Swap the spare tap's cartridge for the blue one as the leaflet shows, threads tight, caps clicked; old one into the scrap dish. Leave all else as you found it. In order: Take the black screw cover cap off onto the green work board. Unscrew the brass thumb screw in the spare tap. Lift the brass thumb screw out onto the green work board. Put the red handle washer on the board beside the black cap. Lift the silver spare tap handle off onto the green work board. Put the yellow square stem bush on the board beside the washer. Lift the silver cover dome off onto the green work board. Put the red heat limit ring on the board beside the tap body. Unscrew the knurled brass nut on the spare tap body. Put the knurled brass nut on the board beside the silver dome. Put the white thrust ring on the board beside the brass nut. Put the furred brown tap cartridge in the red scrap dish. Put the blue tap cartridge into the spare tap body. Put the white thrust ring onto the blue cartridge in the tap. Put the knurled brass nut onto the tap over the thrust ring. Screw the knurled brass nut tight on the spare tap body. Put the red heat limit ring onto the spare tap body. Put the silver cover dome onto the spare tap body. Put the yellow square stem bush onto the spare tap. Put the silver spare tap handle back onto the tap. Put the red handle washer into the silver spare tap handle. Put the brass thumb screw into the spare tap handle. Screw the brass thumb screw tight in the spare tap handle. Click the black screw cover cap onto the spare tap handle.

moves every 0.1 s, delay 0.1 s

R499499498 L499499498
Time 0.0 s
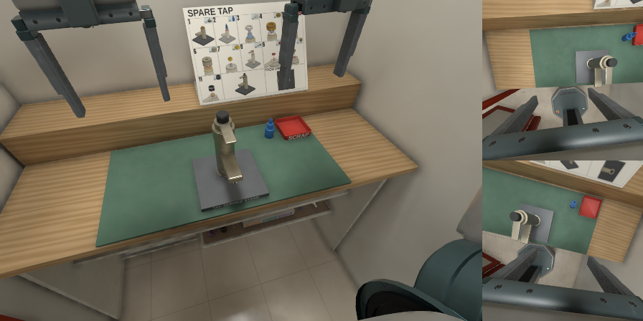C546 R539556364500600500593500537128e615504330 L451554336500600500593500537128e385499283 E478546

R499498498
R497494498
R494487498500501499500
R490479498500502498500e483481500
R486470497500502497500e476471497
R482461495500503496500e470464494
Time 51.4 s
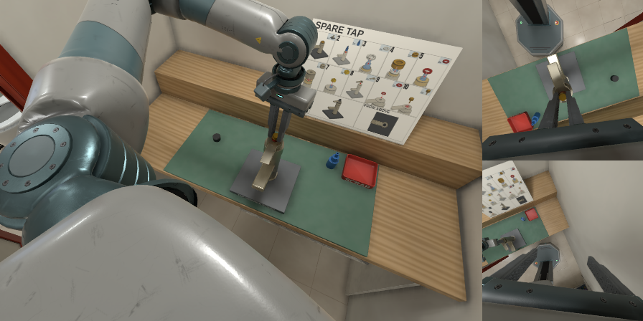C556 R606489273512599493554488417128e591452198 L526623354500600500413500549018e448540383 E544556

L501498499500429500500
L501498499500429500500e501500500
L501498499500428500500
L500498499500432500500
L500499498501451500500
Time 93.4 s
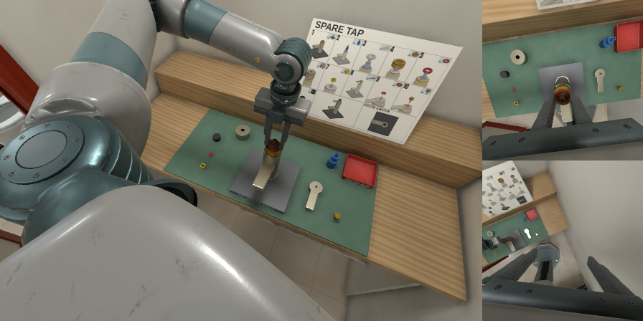C556 R606489273512599493554488417128e590452198 L526633354500600500591500458035e448549383 E544556

L500473498
L498462498
L489457498e488477497
L477461496e476481495
L461481495e462494492
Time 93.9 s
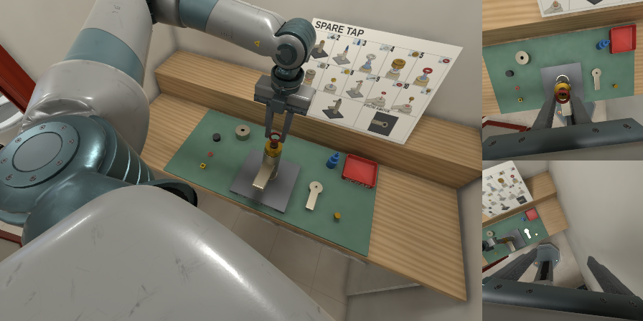C556 R606489273512599493554488417128e590452198 L525622354500600500591500458035e446544383 E544556

L449504494e449507489
L444525495e446517486
L445538495e446521484
L449546495e450522483
L453551495
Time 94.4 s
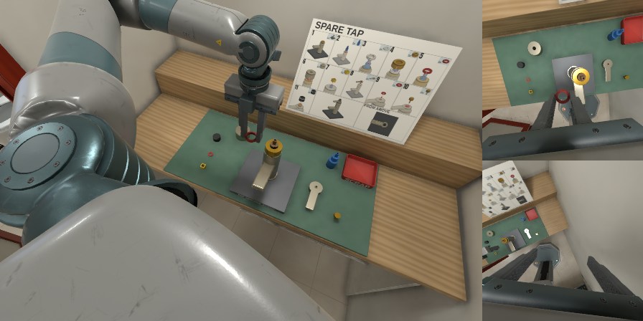C556 R606489273512599493554488417128e591452198 L507624353500600500591500458035e426546378 E544556

L457555496
L461557495
L466560495
L470561495
L477563496
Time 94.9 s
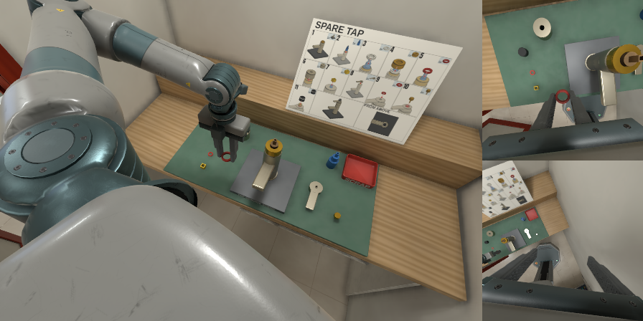C556 R606489274512599493554488417128e591452198 L489647351500600500591500458035e410555371 E544556

L483561497e505516501
L491555498e512516505
L495546499
L499533499
L499521498
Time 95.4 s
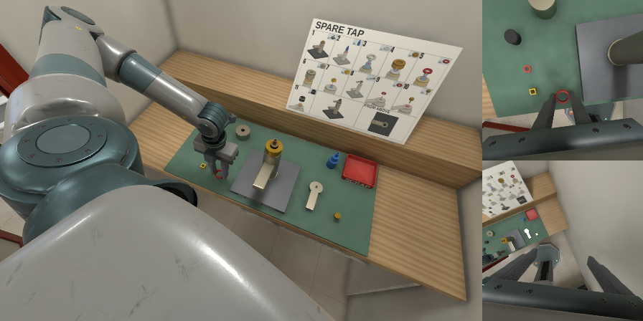C556 R606489274512599493554488417128e591452198 L482672351500600500591500458035e412563371 E544556

L500511498
hold
hold
L500500499
hold
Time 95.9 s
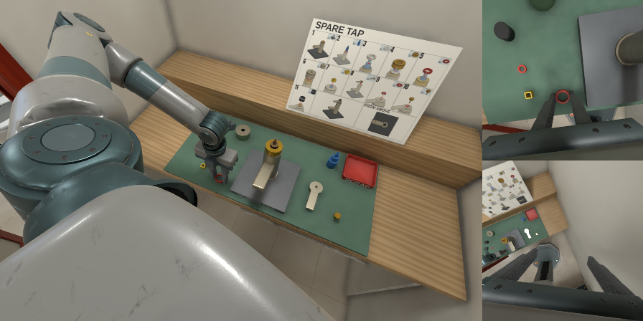C556 R606489274512599493554488417128e591452198 L482678351500600500591500458035e414565372 E544556

hold
L500500499500500500516
hold
hold
hold
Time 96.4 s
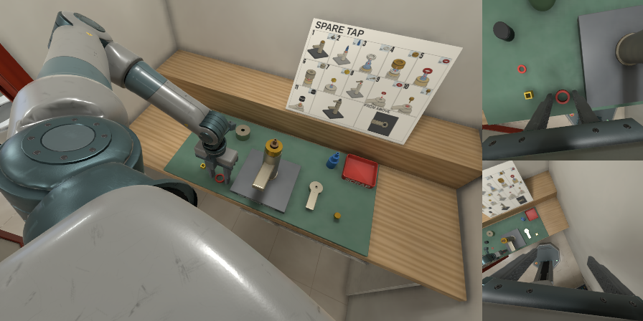C556 R606489274512599493554488417128e591452198 L482678351500600500591500458051e413565371 E544556

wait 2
L500488499
L500475499501501500500
L503456499501506500500
L507441499500513500500
L513432500500523500500
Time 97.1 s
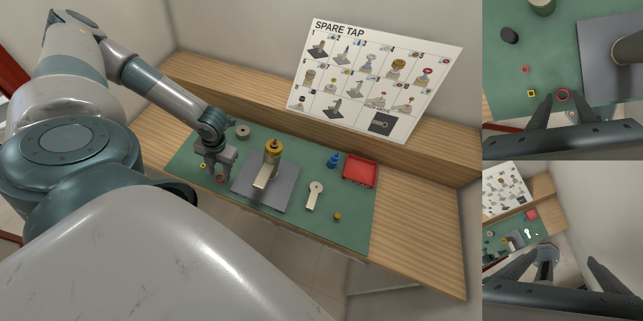C556 R606489274512599493554488417128e591452198 L482671351500600500590500456051e411563370 E544556

L519430500500531500516
L526431501500536500500e511477508
L531433502500538501500e522475514
L536434502500539501500
L540436501500539501500
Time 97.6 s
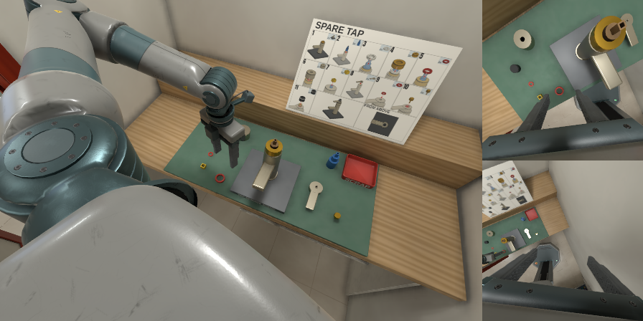C556 R606489274512599493554488417128e591452198 L491644352501600500565500424067e411554371 E544556

L545439500500539501500
L549443500500539500500
L554449501500539500500e556472518
L556457502500538500500e559473515
L553476502500533500500e557480512
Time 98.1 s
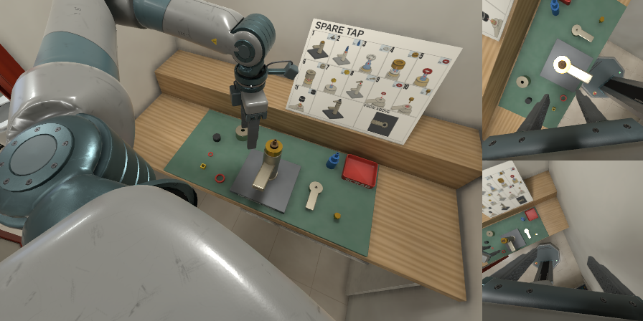C556 R606489274512599493554488417128e591452198 L509619353500600500514500401067e429543379 E544556

L546497502500525500500e551493509
L531511501500515500500
L516517500
L505513499
hold
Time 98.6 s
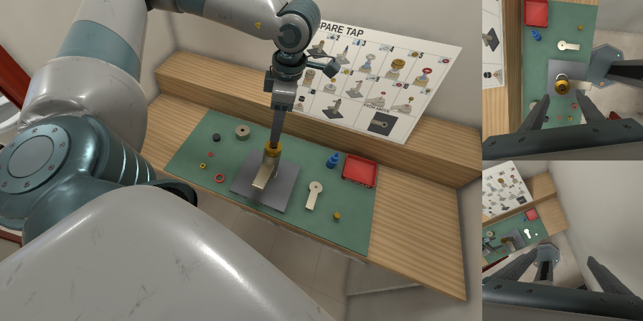C556 R606489273512599493554488417128e590452198 L526616354499600500481500402067e446539382 E544556

hold
hold
hold
L501499499
L501504499
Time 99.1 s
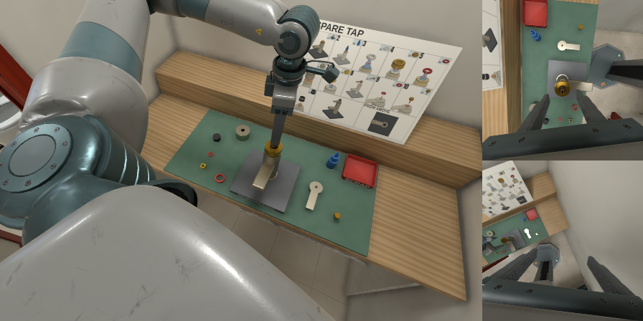C556 R606489273512599493554488417128e590452198 L526619354500600500480500402067e447540383 E544556

L500512499
L500523499
L500533499
L500537498
L500535498
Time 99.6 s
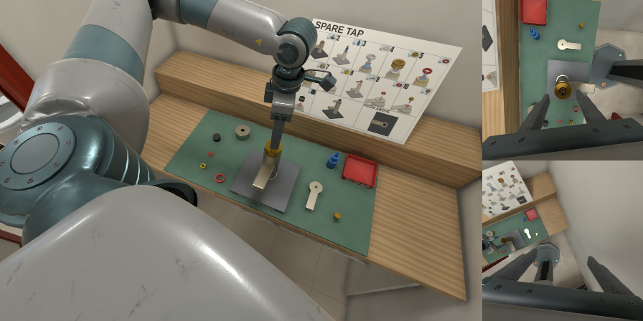C556 R606489273512599493554488417128e590452198 L526625354500600500480500402067e448544383 E544556

L499529498
L500521499
L500514499
hold
hold
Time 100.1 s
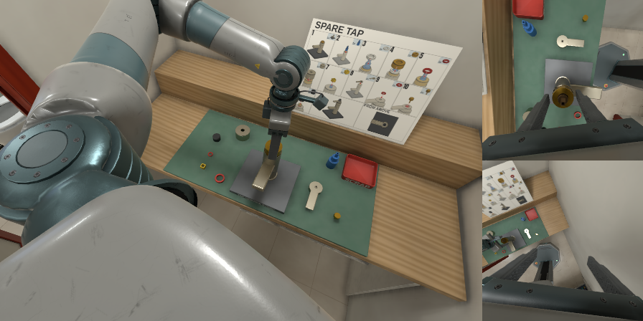C556 R606489273512599493554488417128e590452198 L526637354500600500480500402067e449550383 E544556

hold
L499499499500500500460
L499499499500500500460
L499499499500500500460
L500499499501500500490
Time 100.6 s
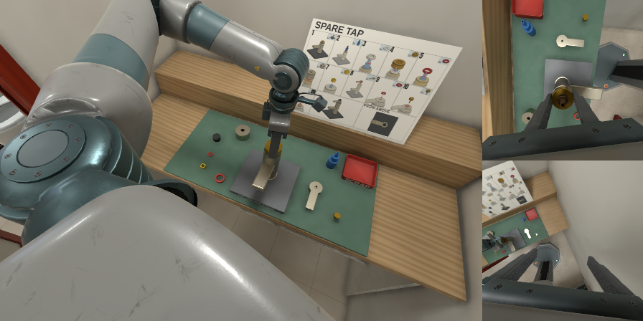C556 R606489273512599493554488417128e590452198 L526638354500600500480500402050e449551383 E544556

L500499499501500500490e503497501
L500499499501500500490e503496500
hold
hold
hold
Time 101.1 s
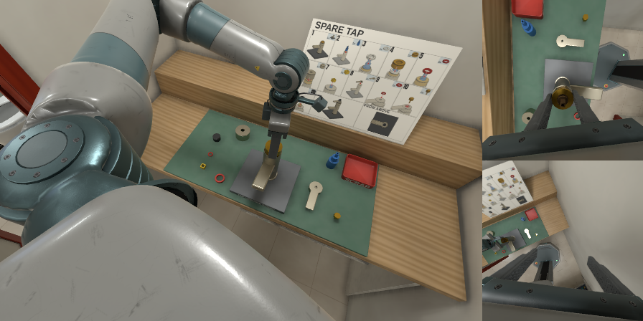C556 R606489273512599493554488417128e590452198 L526638354500600500480500402050e449550383 E544556

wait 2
L500499499501477500500
L500499499501453500500
L500499499501435500500e501506500
L500499499501429500500
L500499499501428500500e502503500
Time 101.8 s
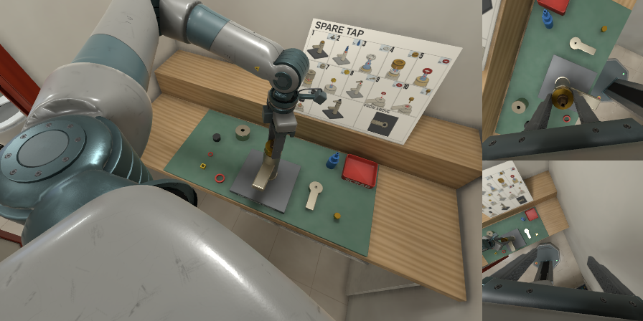C556 R606489273512599493554488417128e590452198 L526638354500600500531500405050e449552383 E544556

L500499499500427500500
L500499499500427500500
L500499499500427500500
L500499499500427500500e501503500
L500499498500427500500
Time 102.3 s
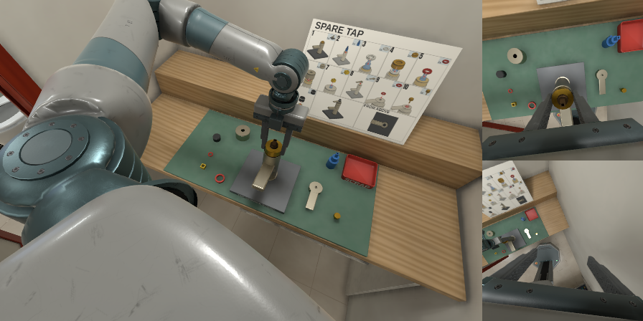C556 R606489273512599493554488417128e591452198 L526638354500600500595500469050e448554383 E544556

L500499498500427500500
L501499498500427500500
L501499498500428500500e501506500
L501499499500428500500
L501499499500427500500
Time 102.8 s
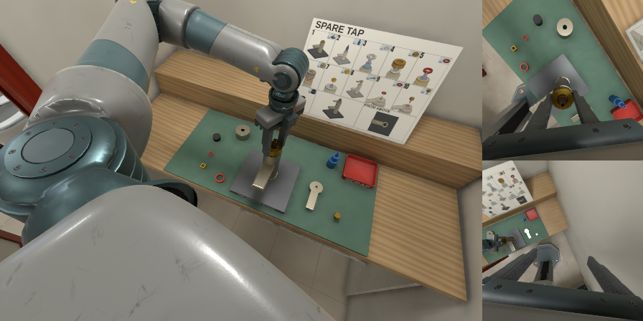C556 R606489274512599493554488417128e590452198 L526637354500600500574500567050e448555383 E544556

L501499499500427500500e501504500
L501499499500427500500
L501499499500427500500
L501499499500427500500e501504500
L501499499500427500500
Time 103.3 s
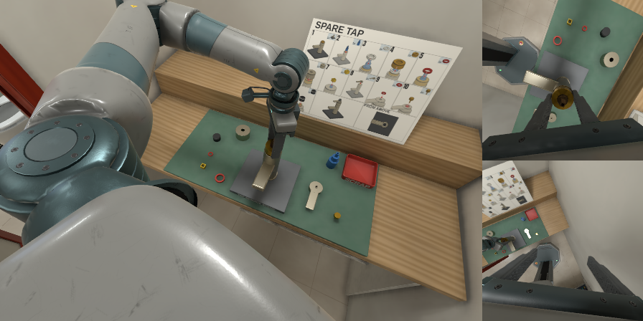C556 R606489274512599493554488417128e591452198 L526638354500600500478500598050e448557383 E544556

L501499499500427500500
L501499500500427500500
L501499500500427500500e499504500
L501499500500427500500
L501499500500427500500
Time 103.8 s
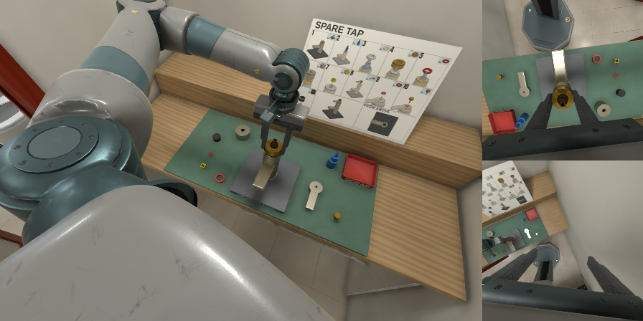C556 R606489274512599493554488417128e591452198 L526638354500600500404500530050e447560383 E544556

L501499500500427500500
L501499500501428500500e501505500
L500499500501444500500
L500499500501466500500
hold
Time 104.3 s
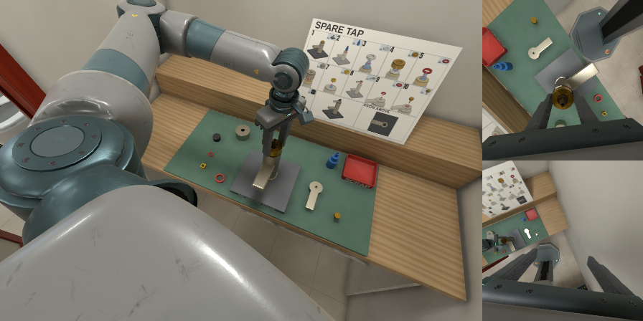C556 R606489274512599493554488417128e591452198 L526637354500600500424500435050e447562382 E544556

hold
hold
hold
L500499500501500500514
hold
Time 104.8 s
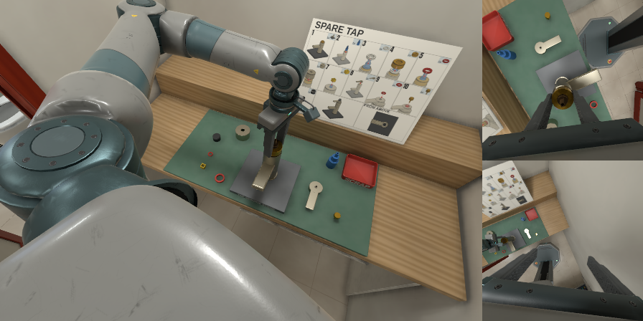C556 R606489274512599493554488417128e590452198 L526637354500600500433500426050e447562382 E544556

hold
L500499498500501500500
L500499498500508500500
L500499498500528500500
L500499498500550500500e502494501
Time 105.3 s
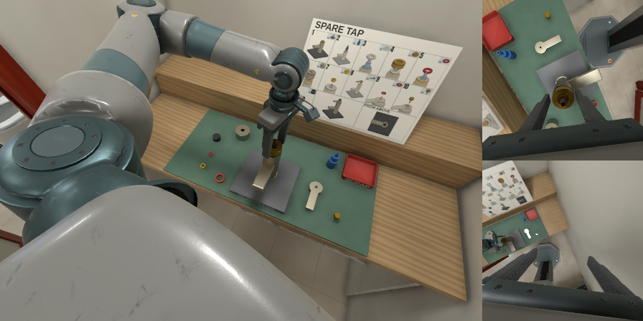C556 R606489273512599493554488417128e590452198 L526637354500600500432500427064e447562382 E544556

L500499498500565500500
L500498499500571500500
L500498499500573500500
L499499499500573500500e501494501
L499499499500573500500
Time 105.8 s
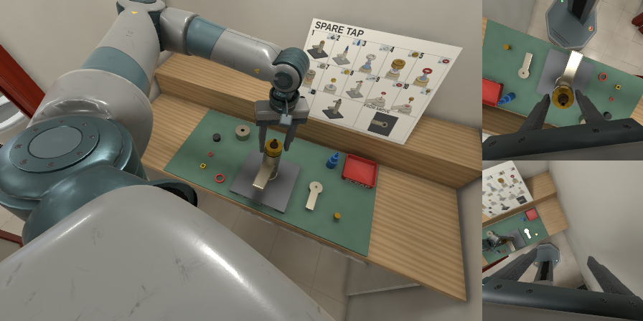C556 R606489273512599493554488417128e590452198 L526637354500600500400500504064e447560383 E544556

L500499499500573500500
L500499498500573500500
L500499498500573500500e502494501
L500499498500573499500
L500499499500573499500
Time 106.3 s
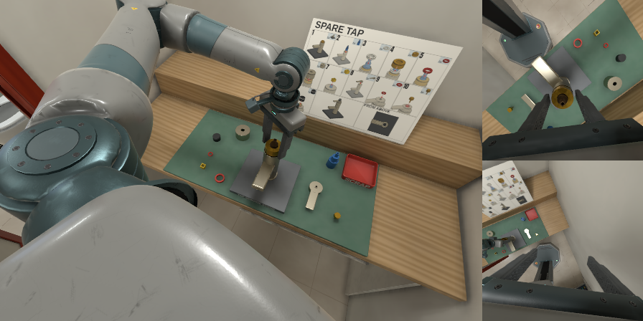C556 R606489273512599493554488417128e590452198 L526637354499600500454500589064e448558383 E544556

L500499499500573500500e502493501
L500499499500574500500
L500499499500574500500
L500499499500573500500
L499499498500573500500e504494500
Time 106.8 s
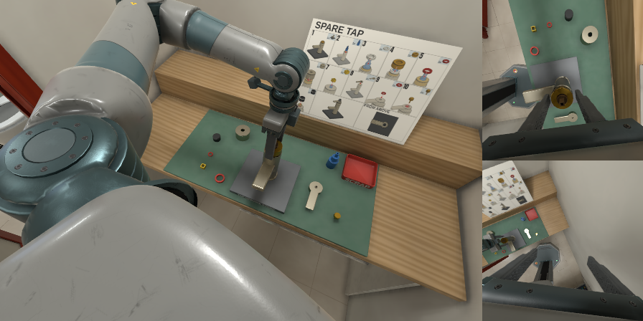C556 R606489273512599493554488417128e590452198 L526638354500600500564500577064e448555383 E544556

L500499498500573500500
L500498498500573500500
L500499499500573500500
L500499499500573500500e502494501
L500499499500573500500
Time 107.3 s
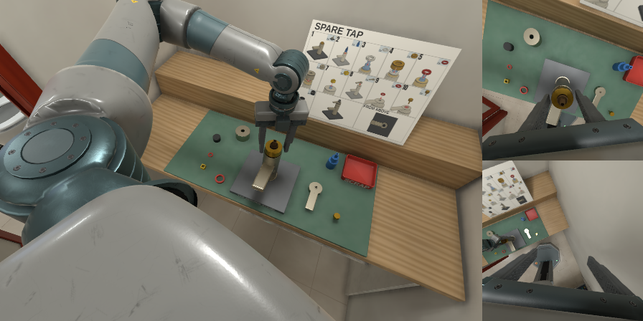C556 R606490273512599493554488417128e591452198 L526638354500600500598500482064e448554383 E544556

L500499499500568500500
L499498498500548500500
L500498499500525500460
L500499498501509500460
L500499499501502500460
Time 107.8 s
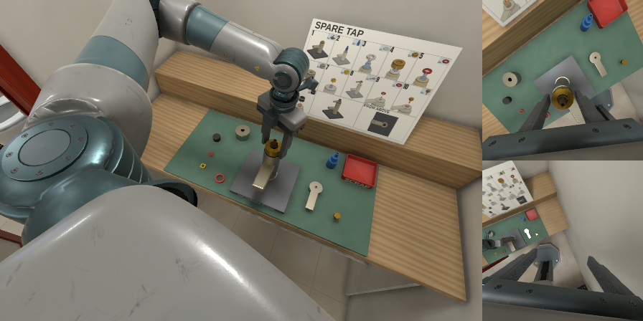C556 R606489273512599493554488417128e590452198 L526638354500600500562500422051e449552383 E544556

L500499499501500500490
L500499499500494500490
L500499499500474500490e502500500
L500499499500452500500
L500499499500435500500
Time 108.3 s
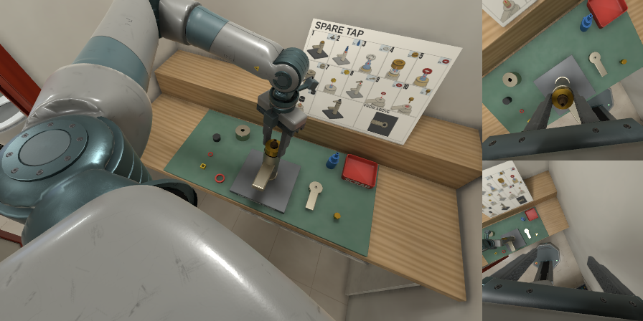C556 R606489273512599493554488417128e590452198 L526637354500600500567500426051e448552383 E544556

L500499499500429500500e500503500
L500499498500427500500
L500499498500427500500
L500499498500426500500
L501499498500426500500e501506500
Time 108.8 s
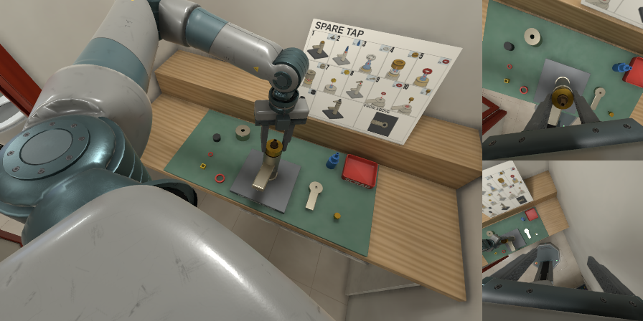C556 R606489274512599493554488417128e591452198 L526638354500600500599500515051e448554383 E544556

L501499498500426500500
L501499498500426500500
L501499499500427500500e501504500
L501499499500427500500
L501499499500426500500
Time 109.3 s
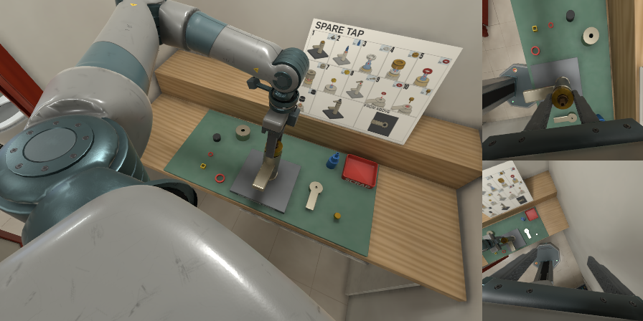C556 R606489273512599493554488417128e591452198 L526637354500600500535500594051e448556383 E544556

L501499499500426500500e501505500
L501499499500426500500
L501499499500426500500
L501499499500426500500e500504500
L501499500500426500500
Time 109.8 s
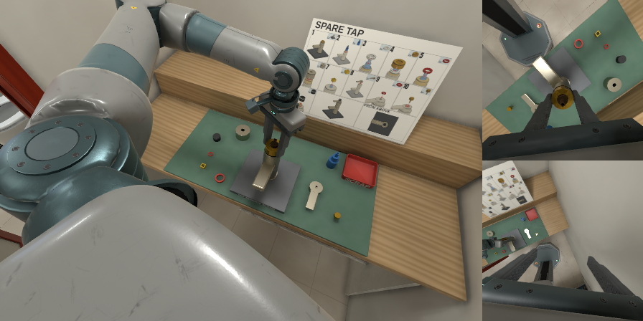C556 R606489274512599493554488417128e591452198 L526637354500600500435500576051e448558383 E544556

L501499500500427500500
L501499500500427500500
L501499500500426500500e499504500
L501499500501426500500
L500499500501430500500
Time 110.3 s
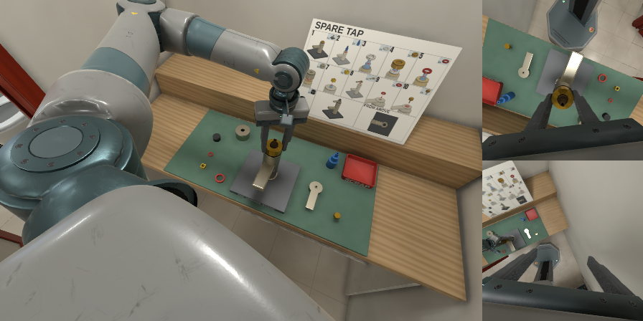C556 R606489274512599493554488417128e591452198 L526637354500600500402500480051e447561383 E544556

L500499500501450500500
hold
L500499500501490500500
hold
hold
